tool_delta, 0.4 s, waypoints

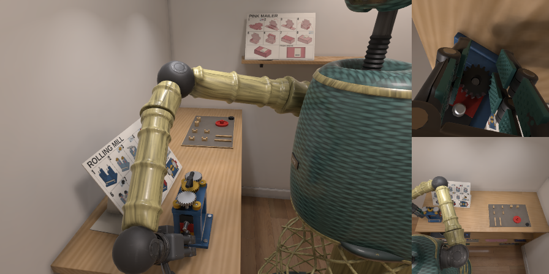R -67 563 461, 32 72 62, -95 30 14, 33. Base. Camera 624, -1 44 90, 100 1 0

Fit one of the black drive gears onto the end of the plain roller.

R491501507500500500490
